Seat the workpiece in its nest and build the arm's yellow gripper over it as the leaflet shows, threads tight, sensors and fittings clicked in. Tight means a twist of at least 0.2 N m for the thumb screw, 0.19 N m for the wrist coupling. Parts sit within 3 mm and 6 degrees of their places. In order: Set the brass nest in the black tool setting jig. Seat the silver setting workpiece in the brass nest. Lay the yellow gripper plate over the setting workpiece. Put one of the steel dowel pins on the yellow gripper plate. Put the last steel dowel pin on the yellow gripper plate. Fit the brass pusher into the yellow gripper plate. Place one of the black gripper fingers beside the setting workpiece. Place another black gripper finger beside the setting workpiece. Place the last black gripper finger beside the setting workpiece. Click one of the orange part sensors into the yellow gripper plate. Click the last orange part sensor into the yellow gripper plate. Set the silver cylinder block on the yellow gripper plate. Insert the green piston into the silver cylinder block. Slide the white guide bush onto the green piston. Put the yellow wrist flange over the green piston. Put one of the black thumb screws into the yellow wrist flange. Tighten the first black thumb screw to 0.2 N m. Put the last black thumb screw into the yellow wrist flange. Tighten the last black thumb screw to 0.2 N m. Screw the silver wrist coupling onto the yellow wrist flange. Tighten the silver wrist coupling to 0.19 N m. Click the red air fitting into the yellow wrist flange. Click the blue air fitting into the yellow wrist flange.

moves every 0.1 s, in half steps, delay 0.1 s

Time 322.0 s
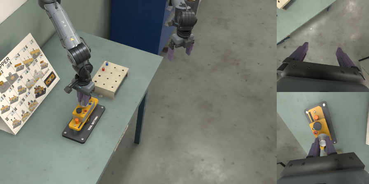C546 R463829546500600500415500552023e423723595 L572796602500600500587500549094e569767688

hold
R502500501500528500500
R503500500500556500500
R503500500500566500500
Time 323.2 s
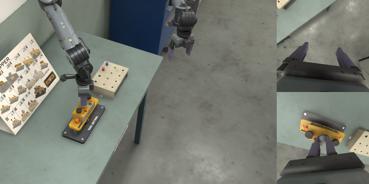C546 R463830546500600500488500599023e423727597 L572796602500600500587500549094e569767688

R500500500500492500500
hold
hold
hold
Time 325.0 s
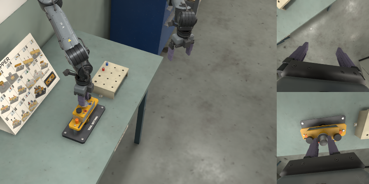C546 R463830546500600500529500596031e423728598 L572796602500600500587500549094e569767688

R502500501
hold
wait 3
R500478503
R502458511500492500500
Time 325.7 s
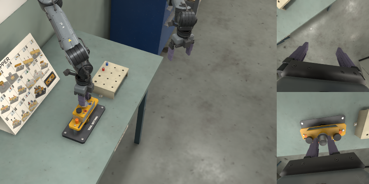C546 R463828546500600500529500596031e422727598 L572796602500600500587500549094e569767688

R506462532500468500500
R512478554500442500494
R515490572500430500500
R516496578500426500500
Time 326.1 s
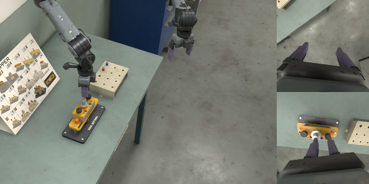C546 R465822557500600499491501600031e414723601 L572796602500600500587500549094e569767688

R518502582500424500500
R520506583502424501500
R519508585502424501500
R520512586501424498500
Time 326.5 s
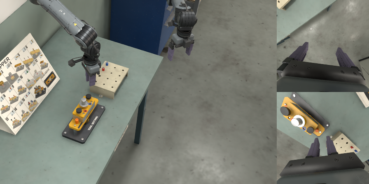C546 R469823576499600500436500577025e409722603 L572796602500600500587500549094e569767688

R517514586501426498500
R517514586500426500500
R520516586500424500500
R520518586500424500500
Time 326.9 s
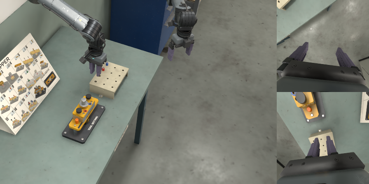C546 R473825593500600499407500536025e408723605 L572796602500600500587500549094e569767688

R519520585500424500500
R518522582500424500500
R518526579501426498500
R517528573501430498500
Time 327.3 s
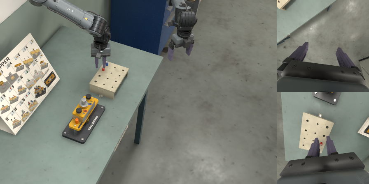C546 R477831614500600500404500471025e410729607 L572796602500600500587500549094e569767688

R514530561500440500500
R509528547500450500500
R507528530500468500500
R504526518500484500500
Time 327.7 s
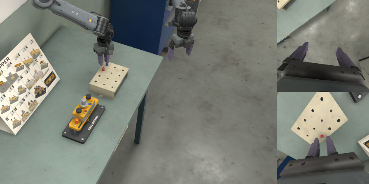C546 R480837624500600500421500439025e412734608 L572796602500600500587500549094e569767688

R503516510
R499504502500498500500
hold
hold
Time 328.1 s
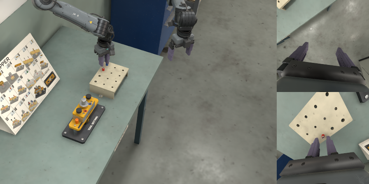C546 R480839626500600500424500435025e413736609 L572796602500600500587500549094e569767689

R501514498
R501530498
R500536500
R500536500
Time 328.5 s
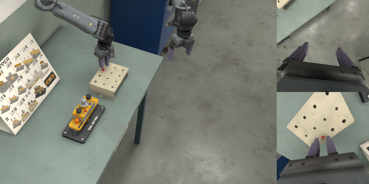C546 R480845625500600500424500435025e415738609 L572796602500600500587500549094e569767689

R500528500
R500518500
R500508500
hold
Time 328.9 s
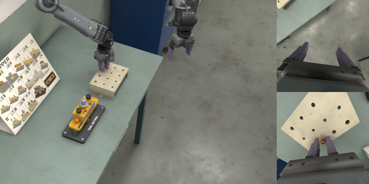C546 R480849625500600500424500435025e416740610 L572796602500600500587500549094e569767689

hold
R500500500500500500474
hold
hold
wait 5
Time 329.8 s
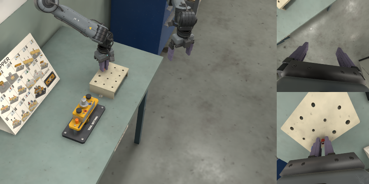C546 R480849625500600500424500435013e416740610 L572796602500600500587500549094e569767689

hold
hold
R500478500
R499456494
R495438476500502500500
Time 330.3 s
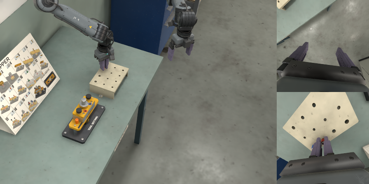C546 R480844625500600500424500435012e414738609 L572796602500600500587500549094e569767689

R493428457500504500500
R489434432500506500500
R485450411502506501500
R484460402502506501500
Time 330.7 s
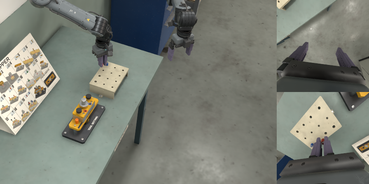C546 R478830611500600500421500438012e410728606 L572796602500600500587500549094e569767689

R484464399500506500500
R482468398500504500500e498466483
R483470397500504500500
R484472395499506502500
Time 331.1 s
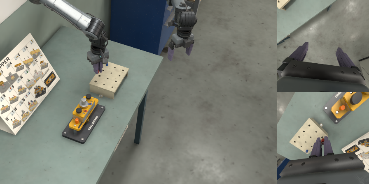C546 R474823588501600500419501441012e409721602 L572796602500600500587500549094e569767689

R483474397
R483476397500504500500
R482478395500506500500
R483482394
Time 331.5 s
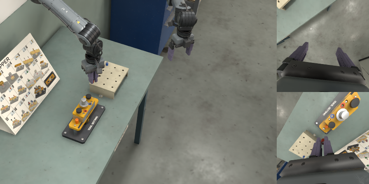C546 R470817564500600500417500444012e413718599 L572796602500600500587500549094e569767688

R484488395497504500500
R483502397499508502500
R483520404500508500500
R490544434
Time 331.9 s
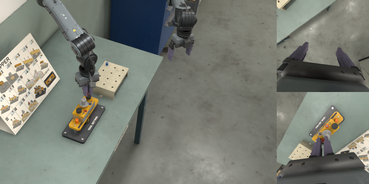C546 R467818541500600501414501448012e424720593 L572796602500600500587500549094e569767688

R494564468497502500500
R498560489
R500542497
R500522500
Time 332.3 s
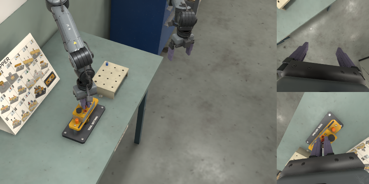C546 R466829537500600500414500449012e432725592 L572796602500600500587500549094e569767688

hold
hold
hold
R500502500
R502504501502500501500
